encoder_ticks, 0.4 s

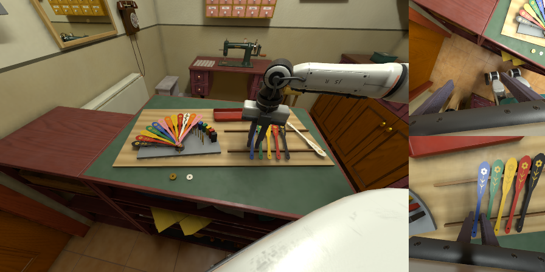R joints 113 71 -115 113 -84 85 -100, 403 -350 37, 0 0 -100, -64 -77 0, 18. L joints -17 133 41 98 -46 99 -147, 382 308 291, 0 0 -100, 0 -100 0, 128. Torso joints 318. Base. Head -24 44. Camera 145 -33 430, 66 -29 -69, -41 -91 0
3337,2855,744,3333,1092,3012,907,18,1860,3564,2513,3161,1522,3170,379,128,318,0,0,2048,1776,2549

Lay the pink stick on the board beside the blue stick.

3347,2842,759,3327,1109,3032,914,18,1860,3564,2512,3160,1522,3170,379,128,318,0,0,2048,1778,2548
